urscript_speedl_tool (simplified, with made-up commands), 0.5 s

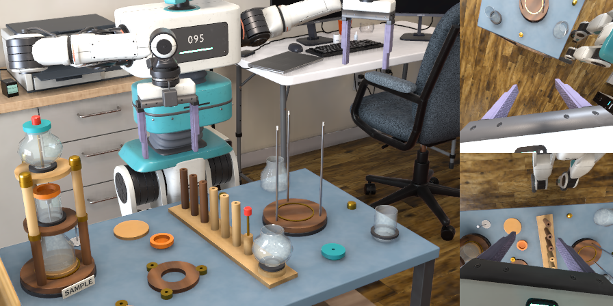R -156 587 1437, 0 100 0, 95 0 30, 110. L 354 451 1697, 0 100 0, -86 0 51, 100. Base. Camera 779, -1 39 92, 100 2 0

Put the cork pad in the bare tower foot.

right: speedl(in_tool([-0.041, -0.165, 0.160, 0.00, 0.00, 0.16]), a=5)
right: rq_move(37)
left: speedl(in_tool([0.000, 0.000, 0.000, 0.00, 0.00, 0.00]), a=5)
left: rq_move(56)
set_base([0.000, 0.000, 0.000])
